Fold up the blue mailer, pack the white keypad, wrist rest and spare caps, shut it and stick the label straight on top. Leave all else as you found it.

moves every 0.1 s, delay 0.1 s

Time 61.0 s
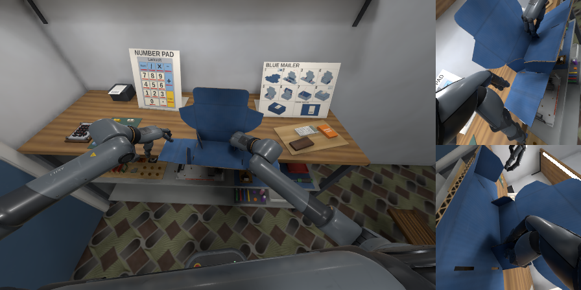C550 R519634364505583555418472550000t513539621i524552625m506551625r486543556e592612259 L435621349491597523432511428096t517513622i529397625m506393625r487460566e375578248 E494549

L488508489512528504500
L488507492512527505500
L488506495512527505500
L489505497512526504500e499497494
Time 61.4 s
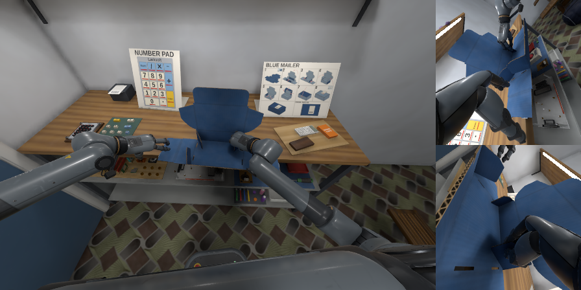C550 R519634364505583555418472550000t513539621i524552625m506551625r486543556e592612259 L430623344499590544408516465096t517513622i529397625m506393625r487460566e370564240 E494549

L492505497514524504500
L492508495516522505500
L484523488521514504500
L476540483526504503500
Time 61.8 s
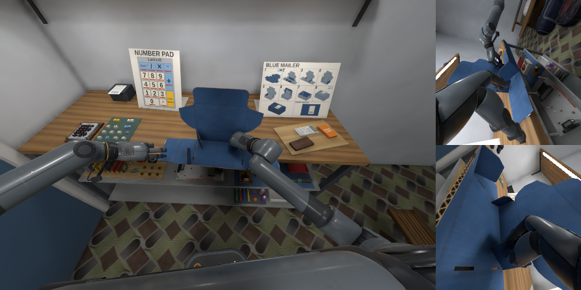C550 R519634364505583555418472550000t513539621i524552625m506551625r486543556e592612259 L426625342511577563401513501096t517513622i529397625m506393625r487460566e370566235 E494549

L477549486525499503500
L482550494522499503500
L491547504517500503500e531555486
L497542511512501502500e527543502
